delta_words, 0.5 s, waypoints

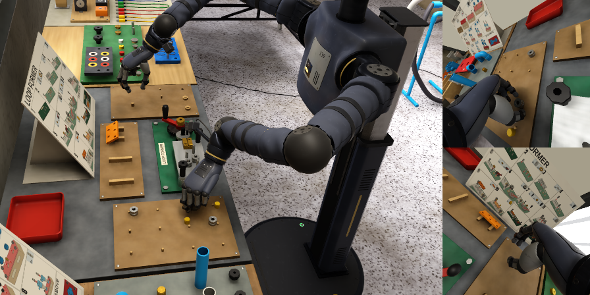R -221 778 1329, 0 100 0, -93 0 -37, 32, tips 15 24 124, 24 70 125, 7 71 125, -10 40 66, -21 39 60. L -5 873 898, 0 100 0, 62 0 78, 20, tips 15 -23 125, 15 -71 125, 6 -44 74, -10 -41 66, -21 -39 60. Base. Camera 890, 5 60 80, 100 -8 0

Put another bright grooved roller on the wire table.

R right 0 open 1t500500500i501501500m500501501r500500500l501500499 L down 1 close 9t500493500i500505500m500500500r500500500l500500500 B500500500
